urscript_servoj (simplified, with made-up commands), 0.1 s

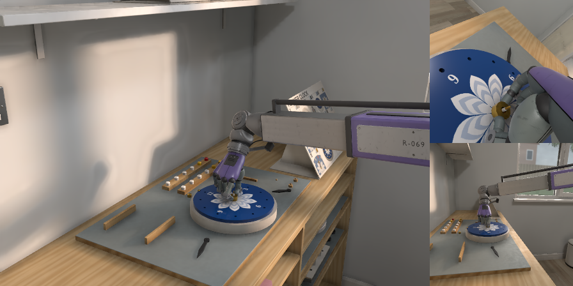R joints 17 80 259 34 -94 -113, 722 -105 56, 0 -1 -100, -8 100 -1, 3, tips 17 30 104, 18 64 105, 6 33 79, -8 30 72, -17 31 63. Torso joints 692. Base. Camera 139 887 650, 51 -79 -34, -84 -55 1
servoj([0.2979, 1.3876, 0.259, 0.5898, -1.6413, -1.9803])
rq_move(246)
set_thumb([0.017, 0.030, 0.104])
set_index([0.018, 0.064, 0.105])
set_middle([0.006, 0.033, 0.079])
set_ring([-0.008, 0.030, 0.072])
set_little([-0.017, 0.031, 0.063])
set_torso([0.692])
set_base([0.000, 0.000, 0.0000])

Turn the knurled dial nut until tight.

servoj([0.3224, 1.3705, 0.203, 0.6624, -1.3332, -1.5943])
rq_move(255)
set_thumb([0.018, 0.036, 0.102])
set_index([0.020, 0.056, 0.102])
set_middle([0.006, 0.032, 0.075])
set_ring([-0.008, 0.029, 0.068])
set_little([-0.016, 0.030, 0.060])
set_base([0.000, 0.000, 0.0001])
